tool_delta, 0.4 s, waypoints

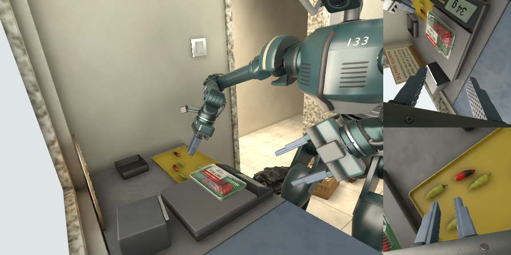R -44 344 741, -50 86 -7, -14 0 99, 22. L 186 263 428, -70 57 43, 32 79 -53, 60. Base. Camera 438, -4 32 95, 99 12 0

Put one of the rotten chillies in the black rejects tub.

R507561517474500544500 L500500500
